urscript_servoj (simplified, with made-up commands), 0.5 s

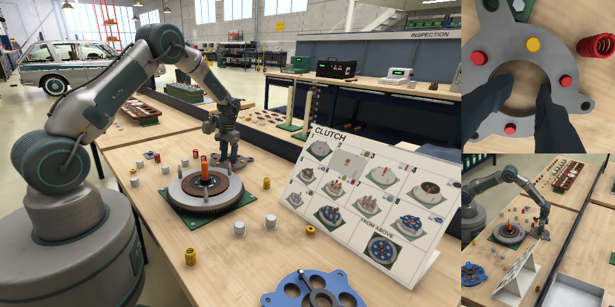R joints -33 49 85 6 48 3, 545 353 14, -7 5 -100, -43 90 8, 38. Torso joints 130. Base. Camera 273 -587 494, 28 86 -42, 95 -31 -1
servoj([-0.5691, 0.8469, 1.4887, 0.1124, 0.8355, 0.0443])
rq_move(147)
set_torso([0.130])
set_base([0.000, 0.000, 0.0000])

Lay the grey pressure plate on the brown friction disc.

servoj([-0.5686, 0.8473, 1.4873, 0.1222, 0.8385, 0.0384])
rq_move(7)
set_base([0.000, 0.000, 0.0001])
